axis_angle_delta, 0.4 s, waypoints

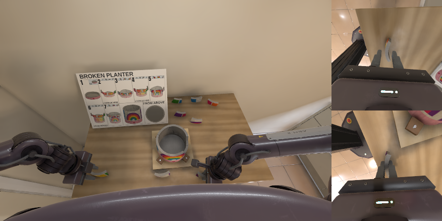R 224 -187 25, 3 11 -99, 97 -23 0, 10. L 269 291 63, -1 -15 -99, 99 -11 0, 30. Base. Camera 125 -5 702, 57 -5 -82, -8 -100 0

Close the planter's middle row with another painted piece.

right position: 0.1 0.0 3.1; rotation: 0.01 -0.04 1.00 0.5; gripper: 0.0
left position: 0.0 0.0 0.0; rotation: -0.79 -0.61 -0.07 0.1
base: 0.0 0.0 0.0
